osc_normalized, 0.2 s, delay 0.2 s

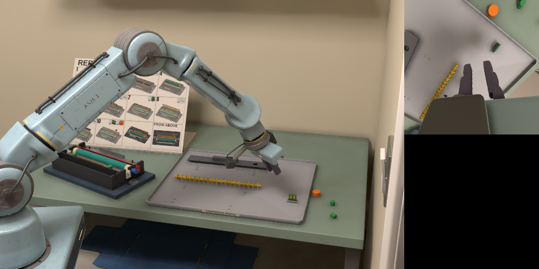R 675 312 870, 42 18 -89, 47 -88 5, 20. Base. Camera 447 -1078 1529, 3 93 -37, 100 -4 -2

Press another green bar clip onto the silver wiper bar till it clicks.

[0.308, -0.114, -0.030, 0.050, -0.052, -0.046, 0.44, 0.000, 0.000, 0.000]
